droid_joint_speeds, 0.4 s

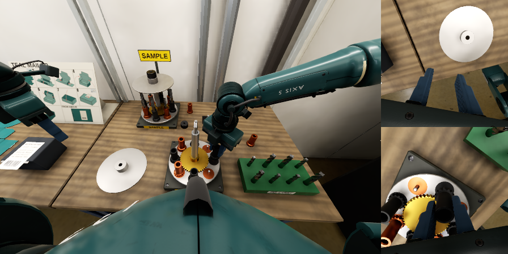R joints 113 26 -118 118 -77 65 128, 363 -77 111, -1 1 -100, -70 -71 0, 26. L joints 142 86 -122 124 -76 105 9, 320 371 230, 0 -1 -100, -50 -87 0, 36. Torso joints 408. Base. Camera 110 3 487, 69 3 -72, 4 -100 0

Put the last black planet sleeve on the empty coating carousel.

[-0.01, -0.03, -0.03, 0.02, -0.08, -0.03, 0.09, 1.00, 0.00, 0.00, 0.00, 0.00, 0.00, 0.00, 0.00, 0.67, 0.000, 0.000, 0.000, 0.000]
